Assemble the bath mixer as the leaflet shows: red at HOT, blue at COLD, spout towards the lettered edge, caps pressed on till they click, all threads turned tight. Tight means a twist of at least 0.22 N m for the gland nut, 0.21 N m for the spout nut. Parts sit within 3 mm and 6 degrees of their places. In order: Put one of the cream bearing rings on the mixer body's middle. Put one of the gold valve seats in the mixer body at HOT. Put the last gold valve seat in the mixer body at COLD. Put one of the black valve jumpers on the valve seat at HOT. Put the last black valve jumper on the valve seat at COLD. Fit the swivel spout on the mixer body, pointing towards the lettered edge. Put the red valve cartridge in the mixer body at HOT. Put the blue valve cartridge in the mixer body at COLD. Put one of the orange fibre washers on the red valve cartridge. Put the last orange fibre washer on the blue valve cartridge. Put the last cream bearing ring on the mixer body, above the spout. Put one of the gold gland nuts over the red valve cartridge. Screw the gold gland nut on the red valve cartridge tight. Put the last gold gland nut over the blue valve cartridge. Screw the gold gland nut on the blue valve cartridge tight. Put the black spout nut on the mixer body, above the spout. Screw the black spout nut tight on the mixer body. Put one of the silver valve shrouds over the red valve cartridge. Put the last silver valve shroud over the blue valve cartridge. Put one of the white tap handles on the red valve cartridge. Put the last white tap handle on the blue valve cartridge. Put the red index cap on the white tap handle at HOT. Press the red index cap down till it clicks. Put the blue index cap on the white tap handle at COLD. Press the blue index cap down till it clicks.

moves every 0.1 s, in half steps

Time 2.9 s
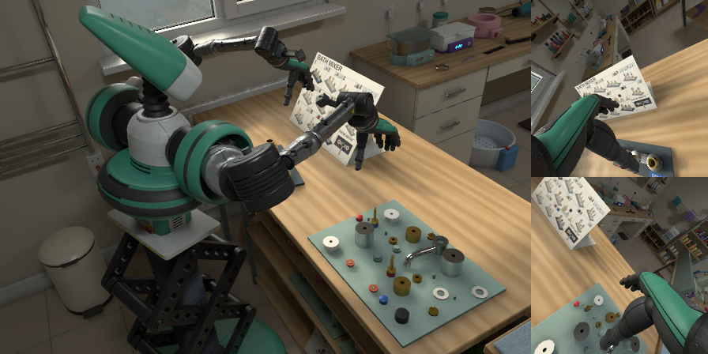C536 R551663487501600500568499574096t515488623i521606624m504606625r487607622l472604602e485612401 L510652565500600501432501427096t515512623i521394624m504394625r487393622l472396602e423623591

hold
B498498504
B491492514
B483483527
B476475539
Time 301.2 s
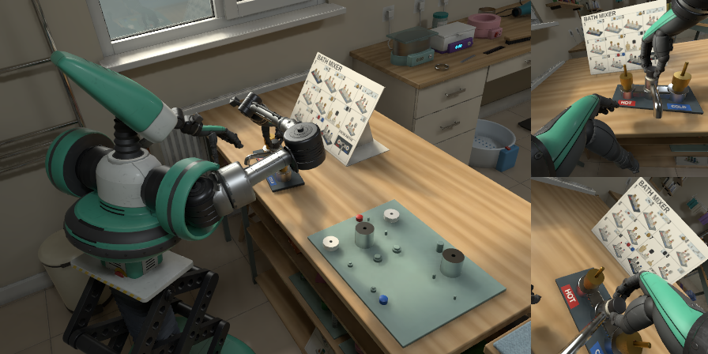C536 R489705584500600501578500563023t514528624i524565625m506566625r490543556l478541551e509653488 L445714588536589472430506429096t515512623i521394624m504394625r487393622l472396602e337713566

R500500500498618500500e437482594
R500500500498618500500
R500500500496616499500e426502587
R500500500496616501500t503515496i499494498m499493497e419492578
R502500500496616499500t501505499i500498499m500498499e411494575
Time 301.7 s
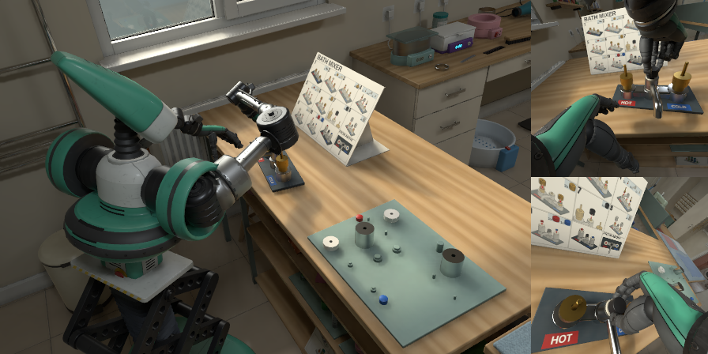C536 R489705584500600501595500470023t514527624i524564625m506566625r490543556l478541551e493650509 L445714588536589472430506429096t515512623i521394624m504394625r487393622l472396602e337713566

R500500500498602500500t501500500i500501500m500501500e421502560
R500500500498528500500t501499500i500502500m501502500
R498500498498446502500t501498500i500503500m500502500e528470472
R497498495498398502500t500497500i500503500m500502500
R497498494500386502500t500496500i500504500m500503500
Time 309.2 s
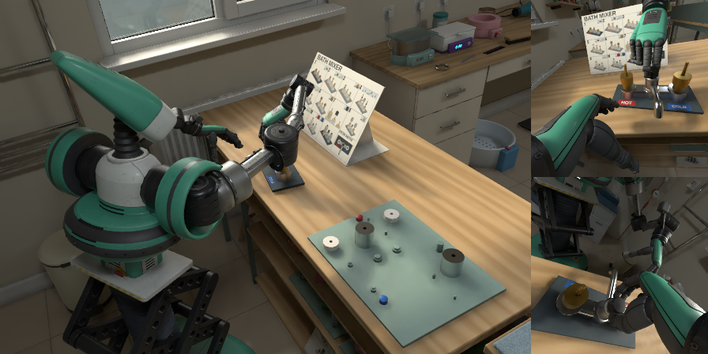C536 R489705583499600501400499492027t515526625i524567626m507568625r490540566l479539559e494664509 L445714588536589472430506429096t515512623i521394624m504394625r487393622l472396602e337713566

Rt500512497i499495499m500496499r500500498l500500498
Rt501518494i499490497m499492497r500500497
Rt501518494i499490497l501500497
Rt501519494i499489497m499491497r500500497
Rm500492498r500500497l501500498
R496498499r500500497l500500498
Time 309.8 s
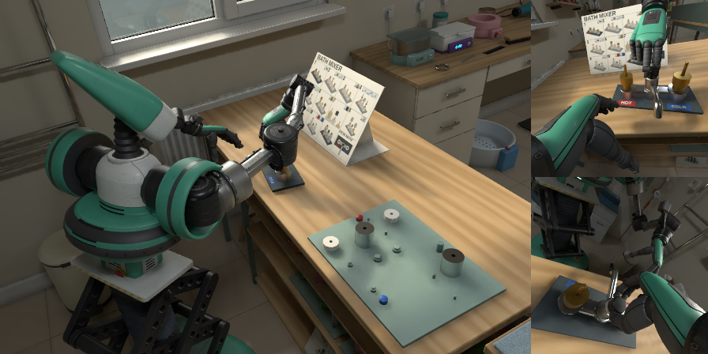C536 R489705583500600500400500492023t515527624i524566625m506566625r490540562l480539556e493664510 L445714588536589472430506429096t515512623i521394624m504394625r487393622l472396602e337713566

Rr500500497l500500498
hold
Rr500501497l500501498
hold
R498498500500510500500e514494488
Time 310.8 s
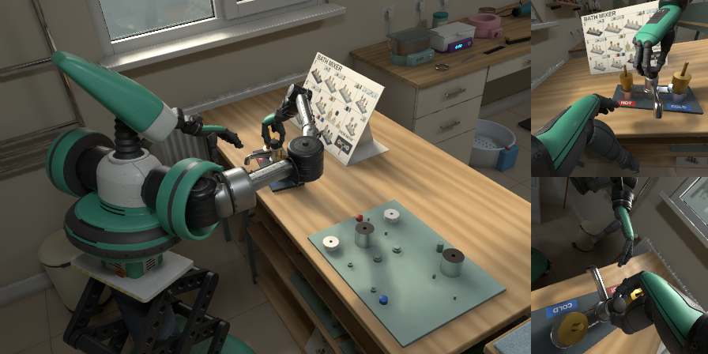C536 R489705583501600500423501564023t514527624i524565625m506566625r490541557l478541551e509664490 L445714588536589472430506429096t515512623i521394624m504394625r487393622l472396602e337713566

R496498499502610502500
R496496499502606502500t504520494r500502499l500501500e520462442
R498496500502602500500
R496498499500600500500
R498498500500600500500
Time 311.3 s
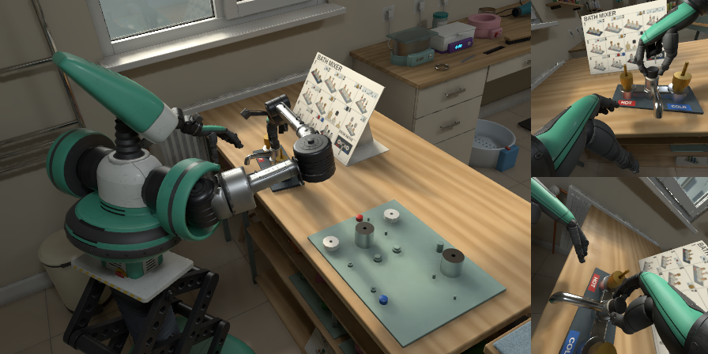C536 R488705583500600500501500600022t513528624i524564625m506567625r490543556l478542551e514655477 L445714588536589472430506429096t515512623i521394624m504394625r487393622l472396602e337713567

R498498500498602500500e484466528
R500498502498608498500t505518495m500490497
R500498502498612498500e462466570
R500500500498616498500
R502500500498616498500
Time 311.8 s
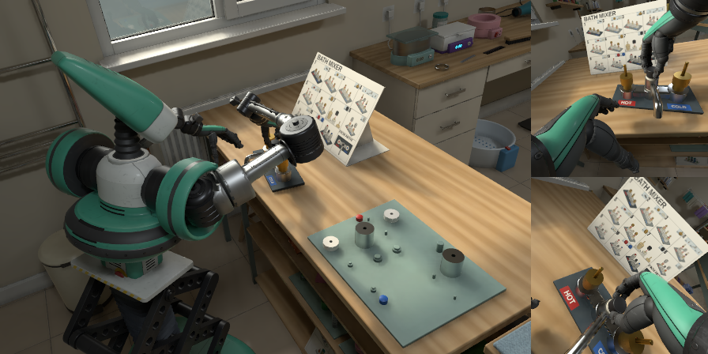C536 R488705584499600501581500558022t515529624i524565625m507567625r490543556l478542551e507648489 L445714588536589472430506429096t515512623i521394624m504394625r487393622l472396602e337713566

R502500500496616497500e437494590
R502500500496616497500
R502500500496618497500e426510583
R502500498496618499500t502511497i499495498m499494498e421508576
R502500498498616500500t500502500i500499500m500499500e418512572
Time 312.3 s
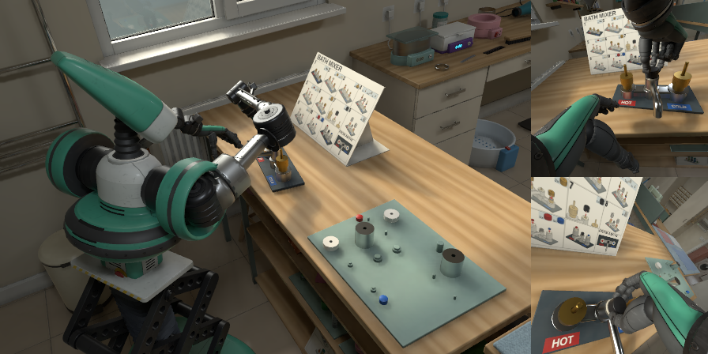C536 R488705584500600500593501463023t516527624i524565625m506566625r490543556l478542551e491649510 L445714588536589472430506429096t515512623i521394624m504394625r487393622l472396602e337713566

R500500498498582498500t499500500i500501500m500501500e435502548
R498500498500500498500t500499500i500502500m500502500
R498498498500426500500t500499500i500503500m500502500
R501498496500390502500t500498500i500503500m500503500e567462434
R498498498500384502500t500497499i500504500m500503500
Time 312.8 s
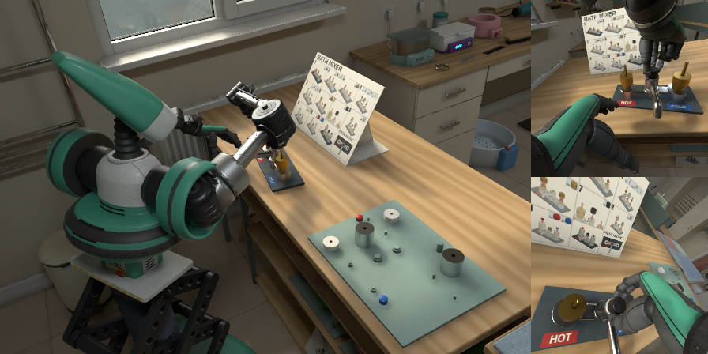C536 R489705583500600500599500490030t515525625i525569625m506570625r490543556l478542551e491645509 L445714588536589472430506429096t515512623i521394624m504394625r487393622l472396602e337713566

R498498498502384500500i500502500
R496498497502384500500t500498500i500502500r500499502l500499501
R498496500502386500500i499501500r500496504l501497503
R498496500502386500500r500499505l500498504
R500498498502384500500r500499503l501498506e549524420
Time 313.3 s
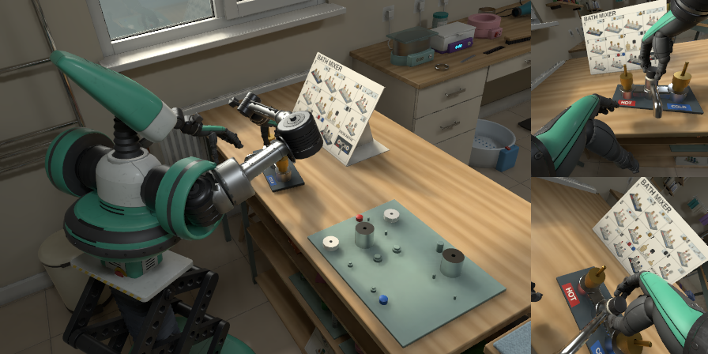C536 R488705583501600500563500577034t515522624i524571625m506572625r490541560l478540554e507645489 L445714588536589472430506429096t515512623i521394624m504394625r487393622l472396602e336713566

R500498498502386500500r500500502
R502498500502394502500r500500502l501500504
R502496500502402502500r500500502l500500502
R504496501502406502500m500499500r500500502
R504496503502406500500r500500502l500500501
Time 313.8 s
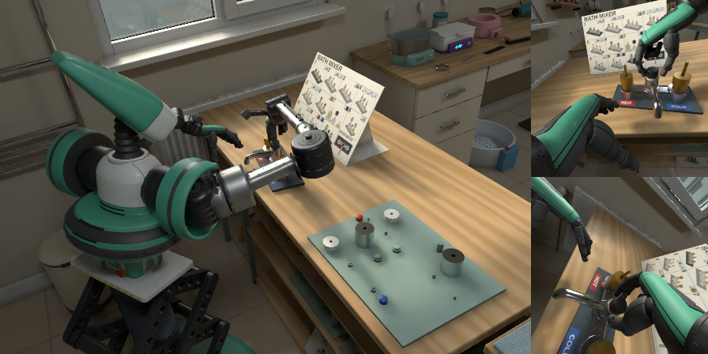C536 R488705583501600499481501598034t515522624i524571625m506572625r490541563l479539559e513652478 L445714588536589472430506429096t515512623i521394624m504394625r487393622l472396602e337713566

R504498503502400500500r500500502e498560526
R502500502502394502500r500500502
R502502500500388502500
R502498502500386502500r500499501
R500500502500386502500t500505500i500495500m500495500
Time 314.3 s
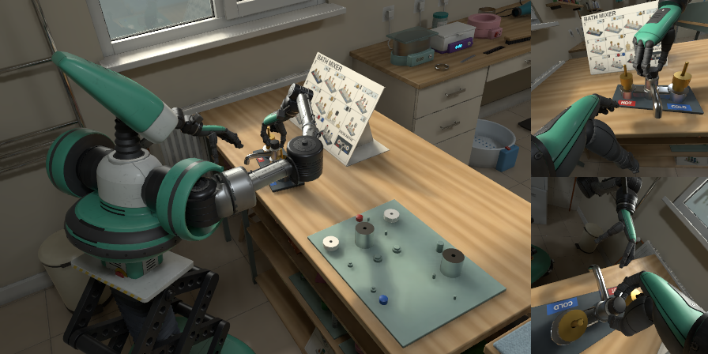C536 R489705583501600501410500543034t515522624i524571625m506571625r490540566l479539560e509664491 L445714588536589472430506429096t515512623i521394624m504394625r487393622l472396602e337713566

R500500502500390502500
R498500500498408500500t500505500i500495500m500495500
R498498500498448498500t499505500i500499500m500499500
R500498498498482498500t500505499i500497499m500498499
Rt500513497i499495499m500495498r500500498l500500498
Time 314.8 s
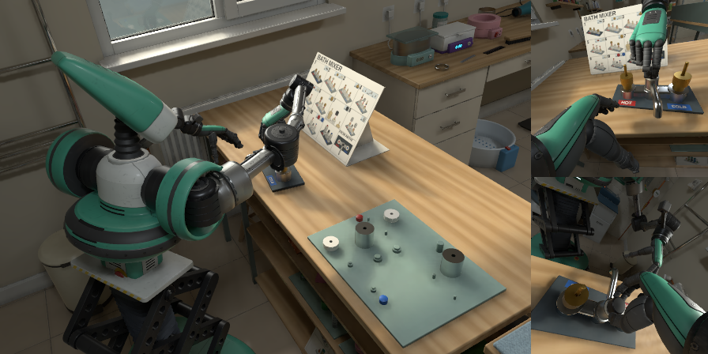C536 R489705583500600501400500492025t516527625i524567625m506567626r490540566l479539560e494664509 L445714588536589472430506429096t515512623i521394624m504394625r487393622l472396602e337713567

Rt500513496i499494498m500493497r500500497l501500497
R500500500498502500500t500514496i499493498m500492497e500492498
R498498500500534500500r500500497l501501497e537496463
R500498498500574498500i499494499r500500497
R500498498502602500500l500500498
